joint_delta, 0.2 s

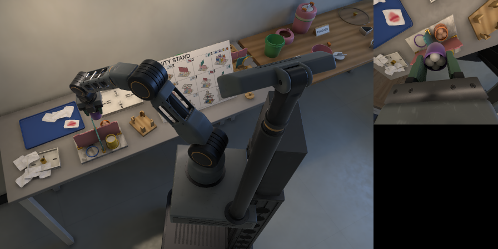R joints 22 37 87 -8 51 -124, 546 -216 200, 3 -13 -99, -96 -29 0, 45. Torso joints 535. Base. Camera 105 562 1219, 3 -59 -81, -100 -8 1

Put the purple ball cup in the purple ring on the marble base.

R467560424501508496494 B500500500
